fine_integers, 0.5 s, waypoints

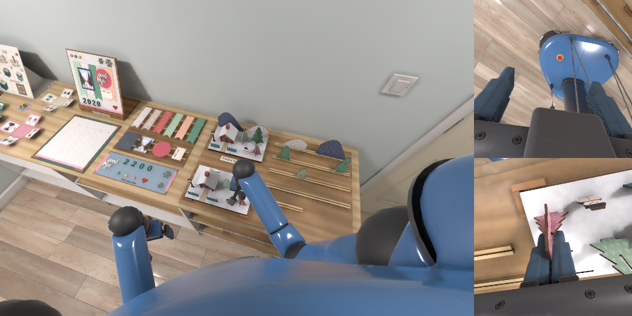R 414 -111 90, -1 0 -100, 50 87 -1, 7. L 299 232 156, 0 -1 -100, 0 -100 1, 94. Base. Camera 98 -15 898, 53 -12 -84, -22 -98 0
41350,-11108,9046,-8068,-30296,98,661,29890,23164,15575,31361,-5,-12,9400,0,0,0

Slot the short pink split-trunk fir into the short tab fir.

41275,-11101,5342,-8076,-30330,61,0,29886,23165,15574,31361,-5,-12,9400,4,3,1
